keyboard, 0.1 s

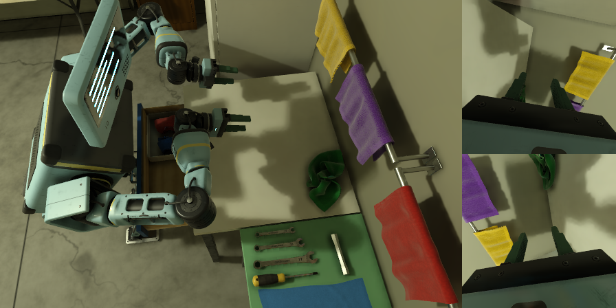R 38 924 577, 96 26 13, -25 97 -4, 50. L -3 922 789, 96 26 12, 26 -97 3, 50. Base. Camera 1212, -1 90 45, 100 1 0

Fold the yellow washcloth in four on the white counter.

B 6 3 0.0
